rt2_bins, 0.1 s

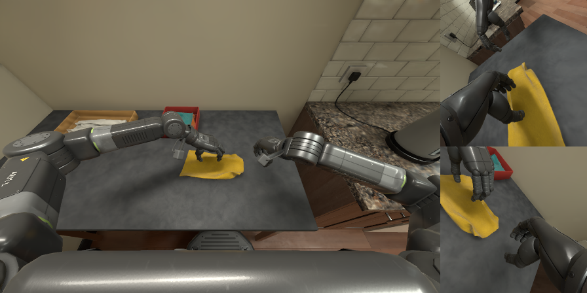R 380 -163 102, 0 0 -100, 94 34 0, 38, tips 15 20 124, 21 73 125, 4 74 125, -12 74 122, -28 76 109. L 400 43 70, 0 -1 -100, -10 99 -1, 58, tips 15 -10 124, 21 -83 126, 4 -83 125, -13 -84 121, -27 -86 109. Base. Head 0 53. Camera 68 -1 594, 60 0 -80, 0 -100 0

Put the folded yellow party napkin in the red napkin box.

0 128 128 128 128 128 128 154 128 128 128 128 128 128 128 128 128 128 128 128 128 128 128 129 125 126 127 129 118 102 128 128 128 128 128 128 128 128 128 128 128 128 128 128 128 128 128 128 128 128
